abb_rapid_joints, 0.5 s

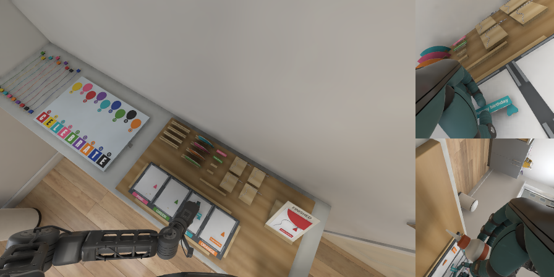R joints -63 72 -45 105 10 46 -111, -58 -234 122, 75 57 -33, -64 74 -19, 27, tips 15 25 125, 24 67 126, 6 68 125, -11 43 55. L joints 9 45 -91 118 -31 -59 78, 177 66 36, 1 -1 -100, -89 46 -1, 2, tips 18 -34 106, 18 -59 108, 6 -43 69, -10 -41 60. Torso joints 676. Base. Head 3 69. Camera 216 3 874, 36 2 -93, 4 -100 0
T_ROB_R: MoveAbsJ [-63.3,72.5,-44.5,105.4,9.8,46.1,-111.4], vmax, fine, tool0;
T_ROB_R: g_MoveTo 27.0;
T_ROB_R: Set_thumb [14.9,25.4,124.5];
T_ROB_R: Set_index [23.7,67.3,125.6];
T_ROB_R: Set_middle [5.8,67.6,125.1];
T_ROB_R: Set_ring [-10.7,43.3,55.5];
T_ROB_L: MoveAbsJ [8.7,45.0,-91.5,118.2,-30.8,-59.4,77.9], vmax, fine, tool0;
T_ROB_L: g_MoveTo 2.4;
T_ROB_L: Set_thumb [18.3,-33.7,105.7];
T_ROB_L: Set_index [18.2,-58.7,107.9];
T_ROB_L: Set_middle [6.2,-43.5,68.5];
T_ROB_L: Set_ring [-9.7,-41.1,60.3];
Set_torso [675.8];
Set_base [0.0,0.0,0.0];
Set_head [2.6,68.8];

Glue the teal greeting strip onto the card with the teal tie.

T_ROB_R: g_MoveTo 12.1;
T_ROB_R: Set_thumb [15.0,33.4,122.7];
T_ROB_R: Set_index [23.3,62.8,124.1];
T_ROB_R: Set_middle [5.6,63.9,124.0];
T_ROB_R: Set_ring [-10.7,43.3,55.4];
T_ROB_L: MoveAbsJ [3.4,47.7,-94.1,119.2,-39.6,-60.7,82.9], vmax, fine, tool0;
T_ROB_L: g_MoveTo 0.8;
T_ROB_L: Set_thumb [18.2,-34.6,104.9];
T_ROB_L: Set_index [18.2,-56.7,107.0];
T_ROB_L: Set_middle [6.1,-43.5,69.0];
T_ROB_L: Set_ring [-9.7,-41.1,60.2];
Set_base [-0.1,-0.2,0.0];
Set_head [2.5,68.8];
